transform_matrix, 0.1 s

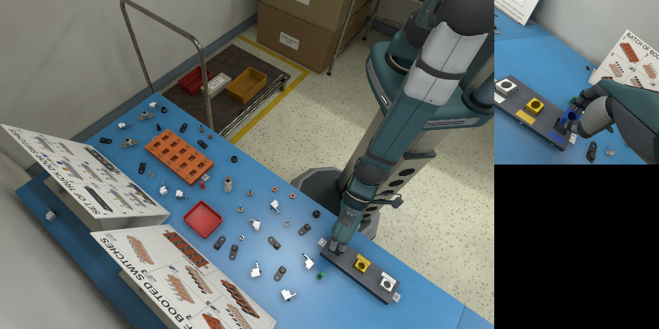R 309 436 84, -12 12 -99, 71 70 0, 18, tips 15 30 124, 24 62 126, 6 63 125. Base. Camera 609 645 870, -7 -53 -85, -99 10 2
matrix: -0.691 0.712 -0.124 0.309 0.702 0.702 0.120 0.436 0.172 -0.004 -0.985 0.084; gripper: 0.018; thumb: 0.015 0.030 0.124; index: 0.024 0.062 0.126; middle: 0.006 0.063 0.125
base: 0.000 0.000 0.000

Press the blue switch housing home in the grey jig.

matrix: -0.685 0.718 -0.124 0.309 0.706 0.696 0.133 0.436 0.181 0.004 -0.983 0.070; gripper: 0.003; thumb: 0.020 0.067 0.107; index: 0.021 0.043 0.118; middle: 0.005 0.045 0.117
